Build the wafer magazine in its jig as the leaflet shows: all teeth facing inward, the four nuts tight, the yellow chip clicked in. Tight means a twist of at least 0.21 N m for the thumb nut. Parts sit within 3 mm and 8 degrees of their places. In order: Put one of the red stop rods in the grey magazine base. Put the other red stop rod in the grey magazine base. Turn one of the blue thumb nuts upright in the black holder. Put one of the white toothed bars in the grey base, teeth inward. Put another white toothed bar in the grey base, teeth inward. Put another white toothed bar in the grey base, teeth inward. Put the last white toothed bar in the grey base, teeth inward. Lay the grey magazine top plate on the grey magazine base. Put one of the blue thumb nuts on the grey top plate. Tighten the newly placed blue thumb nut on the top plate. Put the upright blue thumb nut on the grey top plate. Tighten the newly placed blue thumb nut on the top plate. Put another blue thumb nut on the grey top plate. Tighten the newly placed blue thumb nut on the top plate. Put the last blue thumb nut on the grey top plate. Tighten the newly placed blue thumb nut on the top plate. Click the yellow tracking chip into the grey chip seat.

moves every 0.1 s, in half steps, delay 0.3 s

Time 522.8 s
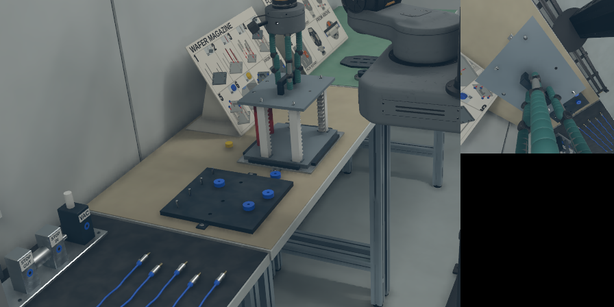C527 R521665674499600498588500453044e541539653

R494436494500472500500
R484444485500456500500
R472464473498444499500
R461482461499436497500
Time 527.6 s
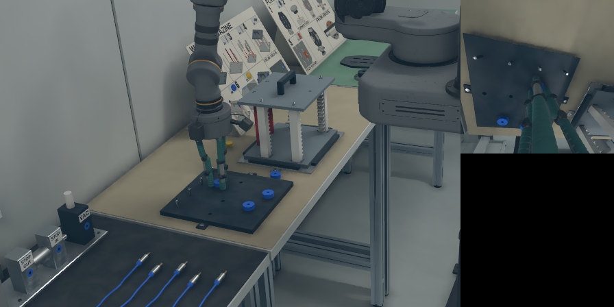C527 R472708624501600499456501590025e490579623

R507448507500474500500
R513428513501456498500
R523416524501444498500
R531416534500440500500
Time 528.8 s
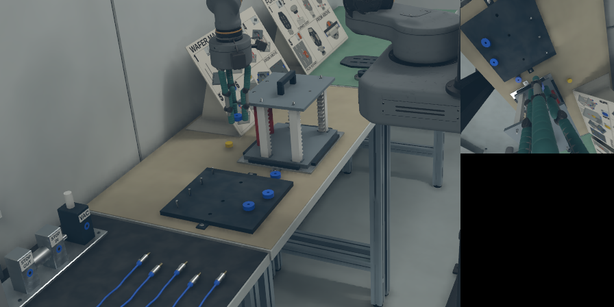C527 R488670642499600500402500518025e517547633

R539480544501442498500
R529500533499448497500
R517516518501464498500
R505522508500482500500
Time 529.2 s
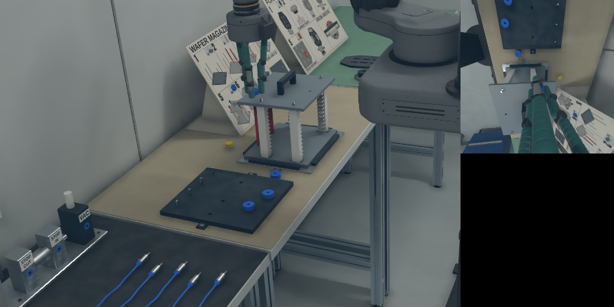C527 R499660654500600500404500471025e532540640

R502514501
R500504500500498500500
R500500500
hold
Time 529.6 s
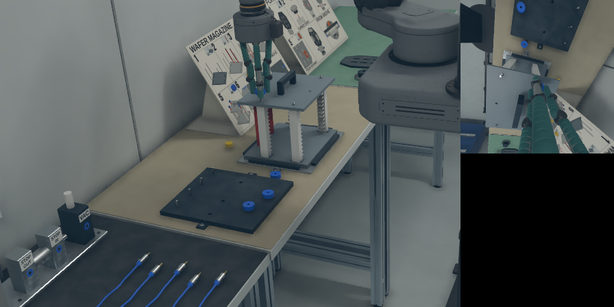C527 R502663657501600499413500450025e534541644

hold
R500504500500502500500
R502506501500504500500
R502508501500506500500
R502510501500506500500
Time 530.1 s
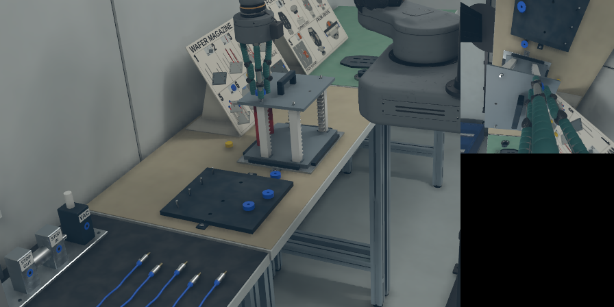C527 R502663657500600500414500450025e533541644

R500512500
R500510500
hold
R500502500
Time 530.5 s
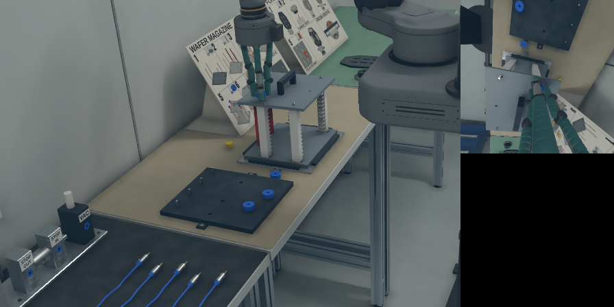C527 R502665657500600499412500453025e532542644

hold
hold
R500502500500550500500
R500500500500600500500
R500500500500618500500
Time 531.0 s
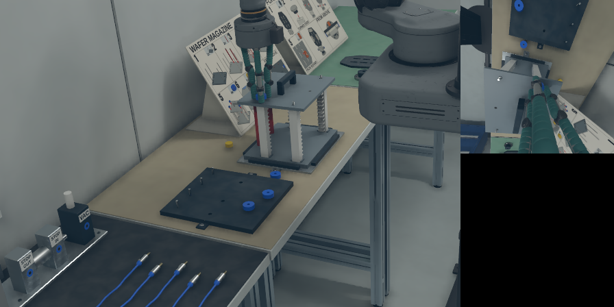C527 R502666657501600500412500453025e532543645

R500500500500618500500
R500500500500618500500
R500500500500618500500
R500500500500618500500
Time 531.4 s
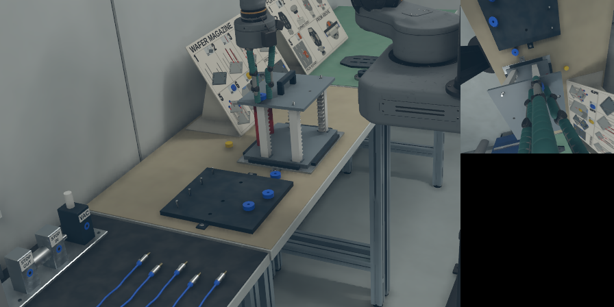C527 R502666657500600499401500510025e531543644

R502500501500618500500
R502500501501618498500
R502500501501616498500
R502500501500618500500
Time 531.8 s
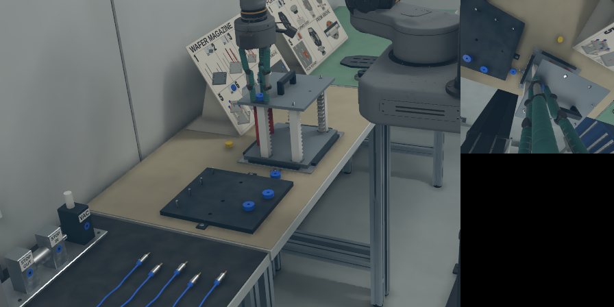C527 R502666657500600499445501584025e529542644

R502500501500620500500
R502500501500618500500
R502500501500618500500
R503500499500618500500
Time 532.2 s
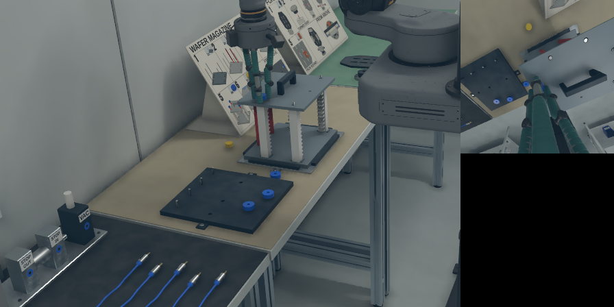C527 R502667657500600500531500595025e527541643

R503500499500618500500
R503500499501618498500
R503500499501618498500
R503500499500620500500
